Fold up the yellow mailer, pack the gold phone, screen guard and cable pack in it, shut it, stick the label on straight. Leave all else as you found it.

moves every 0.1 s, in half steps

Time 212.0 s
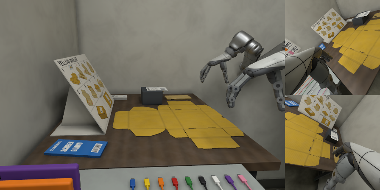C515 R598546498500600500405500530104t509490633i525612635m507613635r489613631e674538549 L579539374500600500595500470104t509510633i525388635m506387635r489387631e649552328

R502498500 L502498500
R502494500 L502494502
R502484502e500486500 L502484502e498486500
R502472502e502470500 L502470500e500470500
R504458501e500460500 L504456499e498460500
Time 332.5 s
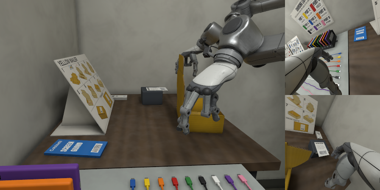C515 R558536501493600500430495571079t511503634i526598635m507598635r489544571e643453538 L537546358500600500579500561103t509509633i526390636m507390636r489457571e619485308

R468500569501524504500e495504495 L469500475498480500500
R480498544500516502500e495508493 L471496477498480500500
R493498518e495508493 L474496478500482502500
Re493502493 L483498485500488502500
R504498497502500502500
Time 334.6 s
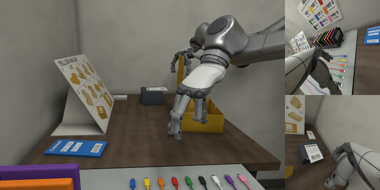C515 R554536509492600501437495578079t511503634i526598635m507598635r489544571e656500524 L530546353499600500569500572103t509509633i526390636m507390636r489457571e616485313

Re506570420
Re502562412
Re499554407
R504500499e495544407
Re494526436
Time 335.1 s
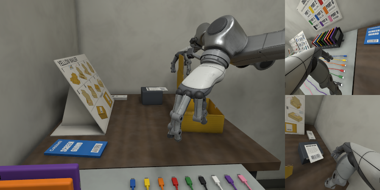C515 R554536509492600500437495578079t511503634i526598635m507599635r489544571e658516501 L530546353499600500569500572103t509509633i526390636m507390636r489457571e616485313

R502500500
hold
hold
hold
hold
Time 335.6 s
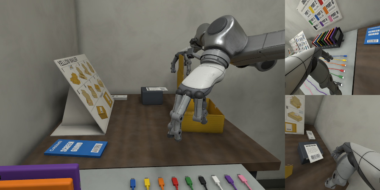C515 R554536509492600501437494578079t511503634i526598635m507599635r489544571e658517498 L530546353499600500569500572103t509509633i526390636m507390636r489457571e616485313

B505497502
B512494504
B519490506
B526486508
B533483510
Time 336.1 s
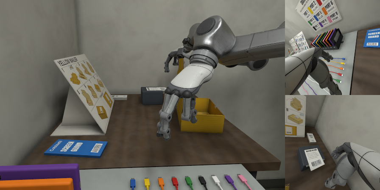C515 R543536512492600501435494576079t511503634i526598635m507599635r489544571e649517502 L522546355499600500568500574103t509509633i526390636m507390636r489457571e610485317

B538480512
B542478513
B546476514
B549475515
B550474516
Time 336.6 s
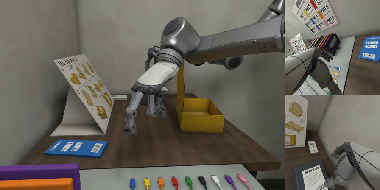C515 R519536518492600501432494573079t511503634i526598635m507599635r489544571e623517514 L505546360499600500564500577103t509509633i526390636m507390636r489457571e593485326

B550474515
B549474515
B548475515
L504496499 B545477514
B540479512
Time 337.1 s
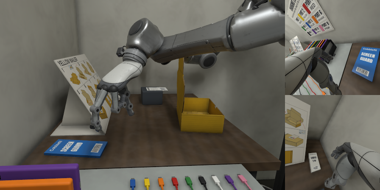C515 R486536524492600500428494569079t511503634i526598635m507599635r489544571e593517525 L482546366500600500559500580103t509509633i526390636m507390636r489457571e574485336

B535481511
B529485509
B522489507
B515492505
B508496502
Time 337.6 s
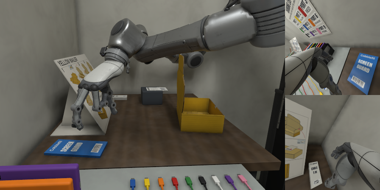C515 R471536526492600500426494567079t511503634i526598635m507599635r489544571e576517531 L472546368500600500557500582103t509509633i526390636m507390636r489457571e563485341

hold
hold
hold
hold
hold
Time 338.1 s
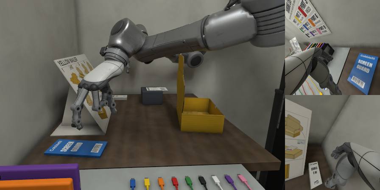C515 R471536526492600500426494567079t511503634i526598635m507599635r489544571e575517531 L472546368500600500557500582103t509509633i526390636m507390636r489457571e563485341

hold
hold
hold
hold
R502500500500502500500 L500500502500498500500
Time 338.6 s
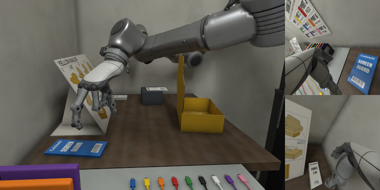C515 R471536526492600500426494567079t511503634i526598635m507599635r489544571e575517531 L472546368499600500557500582103t509509633i526390636m507390636r489457571e563485341

R502512500500516498500t501503500i500497500m500497500 L494508513500486500500
R502522498500530498500t500504500i499498500m500498500 L489516527500472500500
R500528498500534498500t500501500i500499500m500499500 L486520533500466500500
R500530498499536496500t500501500i500499500m500499500 L486520533498464500500
R501528496499536496500t500506500i500496500m500496500r500500499 L488520533498464500500
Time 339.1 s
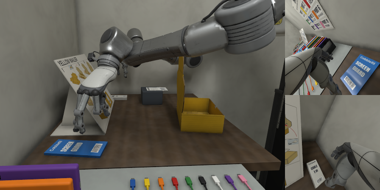C515 R471543525495600501447496585074t511506634i526596635m507596635r489544571e572516523 L468551374500600500533500595103t509509633i526390636m507390636r489457571e556489355

R503526495500536498500t500501500i500499500m500499500r500499500 L488520533498466500500
R504526497500536498500 L487518531498466500500
R501528496499536496500r500500501 L489516528498470500500
R500528498499536496500i500501500 L495510519498482500500
R501528496499536496500
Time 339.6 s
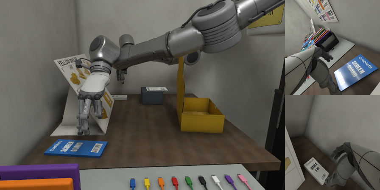C515 R471551524498600501479499598073t511507634i526595635m507595635r489543572e566511513 L464556381500600499509501600103t509509633i526390636m507390636r489457571e550489376

R503526495500536498500
R503522495500532498500
R504514497500520498500
hold
hold
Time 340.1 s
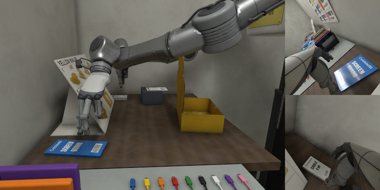C515 R471556523500600501499499600073t511507634i526595635m507595635r489543572e560506507 L464556381500600499509501600103t509509633i526390636m507390636r489457571e550489376

hold
hold
hold
L504496499
L506496501
hold
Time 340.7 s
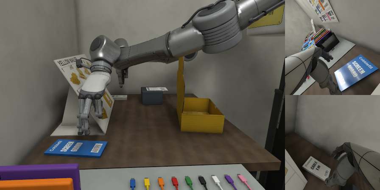C515 R471556523500600501498499600073t511507634i526595635m507595635r489543572e560506507 L465556381500600499509501600103t509509633i526390636m507390636r489457571e550489375

hold
hold
R502502500 L502502502
R502516500e492508501 L502514502e493510507
R502532500e492528501 L504530499e495528505
R502542502e494538499 L504542497e498542509
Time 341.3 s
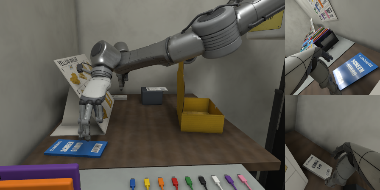C515 R471561523500600501498499600073t511507634i526595635m507595635r489543572e560509507 L465561381500600499509501600103t509509633i526390636m507390636r489457571e550493375

R502540500e493536497 L502542500e496542513
R504534499e493534497 L504534501e496538509
R504518501e493518497 L504516501e495520507
Le496504511
hold
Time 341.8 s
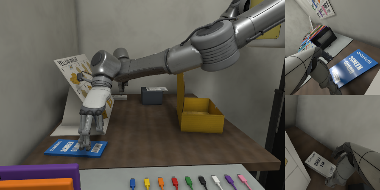C515 R471567523500600501498499600073t511507634i526595635m507595635r489543572e560518507 L465567381500600499509501600103t509509633i526390636m507390636r489457571e550501375

hold
hold
R502502500
R504514499500498500500
R504528501
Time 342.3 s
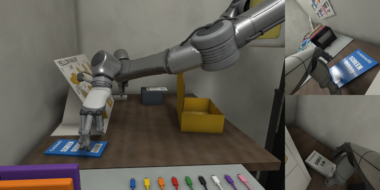C515 R471570523500600501497499600073t511507634i526595635m507595635r489543572e560518507 L465567381500600499509501600103t509509633i526390636m507390636r489457571e550500375

R504530501
R504522501
R504516501
R502510500
R502504500
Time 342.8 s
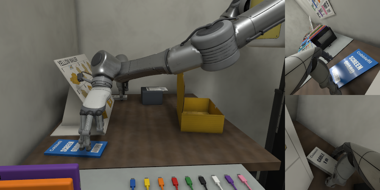C515 R471575523500600501497499600073t511507634i526595635m507595635r489543572e560518506 L465567381500600499509501600103t509509633i526390636m507390636r489457571e550501375

hold
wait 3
Rt500503500i500497500m500496500
Rt501504500i500495500m500495500
Rt501504500m500495500
Rt501504500i500495500m500495500
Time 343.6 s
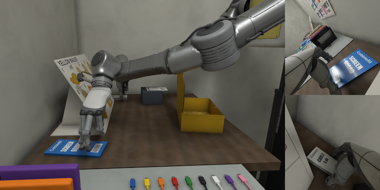C515 R471575523500600501497499600065t512510634i526591635m507591635r489543572e560518506 L465567381500600499509501600103t509509633i526390636m507390636r489457571e550501375

Rt501504500i500495500m500495500
Rt501504500i500495500m500495500
Rt501504500i500495500m500495500
R504498501500498500500t501504500i500495500m500495500
Rt501504500i500495500m500495500
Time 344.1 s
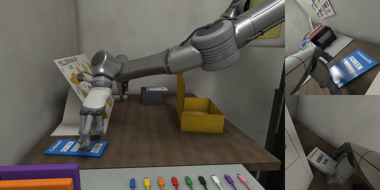C515 R471575523500600501497499600053t513515634i526584636m507584635r489543572e561518506 L465567381500600499509501600103t509509633i526390636m507390636r489457571e550501375

Rt500499500i500495500m500495500
R502498500t500503500i500499500m500499500
Rt501509499i500498499m500498499r500500498
Rt501515498i499496499m500497498r500500497
Rt501514498i499495499m500495498r500500497
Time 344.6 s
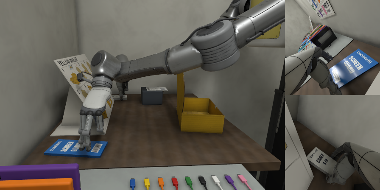C515 R471575523500600501496499600050t513516634i526582635m507582635r489544569e561518506 L465568381500600499509501600103t509509633i526390636m507390636r489457571e550501375

Rt501514498i499492499m500493498r500500497
Rt501513499r500500497
Rt501513499r500500497
Rt501513499m499493499r500500497
Rt501513498r500501497
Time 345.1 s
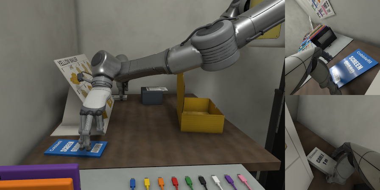C515 R471575523500600501497499600049t513516634i526582635m507582635r489544565e561518506 L465567381500600499509501600103t509509633i526390636m507390636r489457571e550501375

Rt501513498r500501497
Rt500513498r500501497
Rt500514498
Rt500514498r500501498
Rt500514498
Rt500514498r500502499
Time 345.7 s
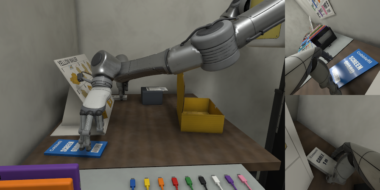C515 R471575523500600501497499600049t513516634i526582635m507581635r489546561e561518506 L465567381500600499509501600103t509509633i526390636m507390636r489457571e550501375

Rt500514498 L502508500
Rt500514498 L500524500502498502500
Rt500514498 L500532500
Rt500514498 L502526502
Rt500514498 L502516502
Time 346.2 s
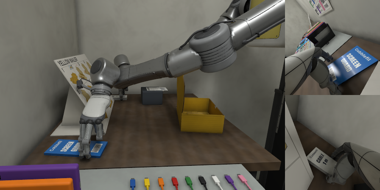C515 R471575523500600501496499600049t513516634i526582635m507581635r489547560e561518506 L464574381500600500508500600103t509509633i526390636m507390636r489457571e550502379

Rt500514498 L504510501
Rt500514498 L504504499
Rt500514498
Rt500514498
Rt499514498
Rt499514498
Rt499514498 Lt501496500i500501500m500503500
Rt499514498i500493499 L504496499t501493500i500505500m500506500
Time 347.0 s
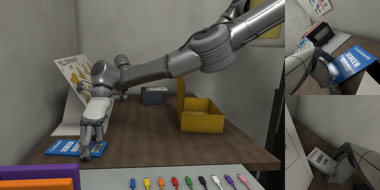C515 R471575523500600501497499600049t513516634i526582635m507581635r489547560e561518506 L464575381500600500508500600101t509508634i526390636m507390635r489457571e550502381

Rt499514498 Lt501495500i500508500m500510500
Rt499513498 Lt501496500i500503500m500505500
Rt499513498 Lt501496500i500503500m500504500
Rt499513498 Lt500497501i500499500m500501500
Rt499514498 Lt500492501i500504500m500504500r500500499
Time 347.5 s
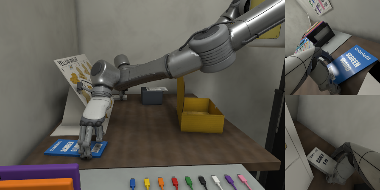C515 R471575523500600501497499600049t513516634i526582635m507581635r489547560e561518506 L464575381500600500508500600085t510500634i526397636m507399635r489457571e550502380

Rt499514498 Lt500486501i500507501m500507500r500500497
Rt499514498 Lt500482500i499509501m500509500
Rt499514498 Lt500485500r500500497
Rt499514498 Lt500485500m499509499r500500497
Rt499514498 Lt500486500r500500497
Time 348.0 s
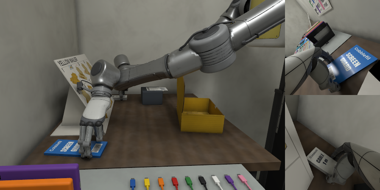C515 R471575523500600501497499600049t513516634i526582635m507581635r489547560e561518506 L464575381500600500508500600078t511495635i525400636m507401636r489456567e550502380

Rt499514498 Lt500486500i500506500r500500497
Rt499514498 Lt499487500r500499497
Rt499514498 L504500501t499488500i500505500m500507500r500499497
Rt499514498 L504502501t499489500i500504500m500506500r500499497
Rt499514498i499493499 L504504501t499491500i500503500m500505500
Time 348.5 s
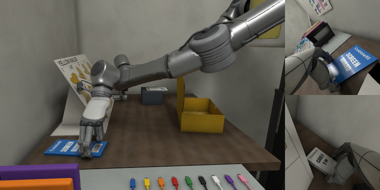C515 R471575523500600501497499600049t513516634i526582635m507581635r489547560e561518506 L464575381499600500508500600079t511496634i525401636m506401635r489455562e550502381

Rt499514498 Lt499492500i500502500m500504500r500499498
Rt499514498 Lt499494500i500501500m500503500
Rt499514498 Lt499496500i500501500m501502500r499499500
Rt498514498m500494498 L504502501500500500500t498498500i500499500r500500501
Rt498514498 Lt498499500m501501500r500500503
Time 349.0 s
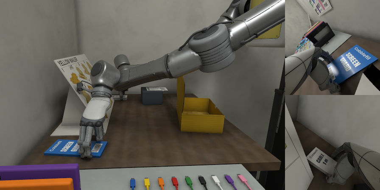C515 R471575523500600501496499600049t513516634i526582635m507581635r489547560e560518506 L464575381500600499508501600081t511497634i525399636m507400635r489454561e550502381

Rt498514498 Lt498499500r500501504
Rt498514498m500494499 Lt498495500i500502500m500503500
Rt498514498 L504504501t499491500i500504500m500505500r499500500
Rt498514498 Lt499491500r500499498
Rt498513498 Lt499489500i500504500m500506500r500499497
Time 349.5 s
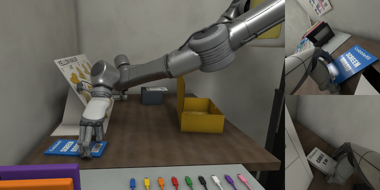C515 R471575523500600501497499600049t513516634i526582635m507582635r489547560e560518506 L464576381500600499508501600080t511497634i526401635m507400635r489454563e550502382

Rt498513498 Lt499489500m500507500r500499497
Rt498514498 Lt499489500i500504500
Rt498514498 Lt499489500m500508500
Rt498514498 Lt499489500i500505500
Rt498514498 Lt499488500
R502494500t498514498 L506498501t499488500
R502486500t498513498 L506488501t499488501i499504501
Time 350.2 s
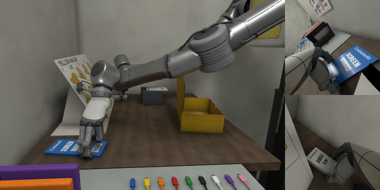C515 R471575523500600501496499600049t513516634i526582635m507581635r489547560e560518506 L464576381500600499508501600079t511497634i526401635m507401635r489454561e550502381

R504474501t498513498 L504478499t499488500
R504460501t498514498 L504472499t499488500
R504448501500492500500t498514498 L506468499t499488500
R506438501500482500500t498514498 L506464499500502500500t499489500m500507500
R507442503500474500500t498514498 L507458495500504500500t498489500i500504500
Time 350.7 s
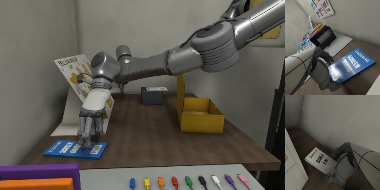C515 R472564524500600501490499600049t513516634i526582635m507581635r489547560e562520509 L464569381499600499509501600068t512490634i525404636m507406635r489454561e550501376

R507450505500472500500t498514498 L510454488500508500500t500492500i500506500m500506500r500500499
R507460505500470500500t498514498 L515454481500514500500t500493500i500506500m500506500e504486446
R507472503500476500500t498513498 L515466483502514498500t500501500i501500500m500502501r501503511
R504486501500488500500t498513498 L510484490t500499500i501500500m500503501
Rt498514498 Lt500497500i501503500m500505501
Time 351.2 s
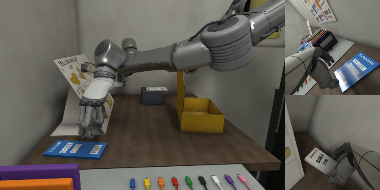C515 R473555524500600501468499595049t513516634i526582635m507581635r489547560e567524515 L467559377500600500517500598057t513484634i526408636m507413636r490457570e552499364

Rt498514498 L500498502500500500500t501497500i500503500m500505500
Rt498514498 Lt501496500i500504500m500506500
Rt498513498 Lt501496500i500504500m500506500
Rt497513498 Li500504500m500506500
Rt497514498 Lt501496500i500505500m500506500
